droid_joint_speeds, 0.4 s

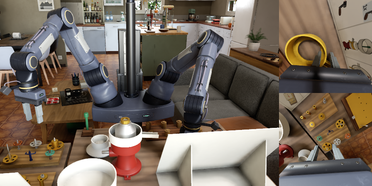R joints 11 19 -14 87 -15 66 12, 443 -421 202, 0 0 -100, -50 -86 0, 46. L joints 9 48 15 92 -42 50 95, 510 190 35, -1 0 -100, 89 -45 0, 28. Torso joints 468. Base. Camera 1280 -121 614, -93 12 -36, 13 99 0

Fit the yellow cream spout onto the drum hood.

[0.00, 0.00, 0.00, 0.00, 0.00, 0.00, 0.00, 0.58, 0.00, 0.01, 0.00, -0.01, 0.00, 0.00, 0.00, 1.00, 0.000, 0.000, 0.000, 0.000]
